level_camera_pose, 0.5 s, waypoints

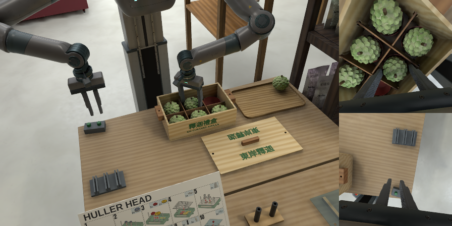R -362 746 892, 0 100 0, -97 1 -26, 26. L 38 906 1107, 7 99 11, -87 1 50, 85. Base. Camera 1692, -5 66 75, 100 8 0
R410687473500600500403501474026 L509726527507599511413501550085 B500500500

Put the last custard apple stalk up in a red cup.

R409687473 L519703529507599512413500549085
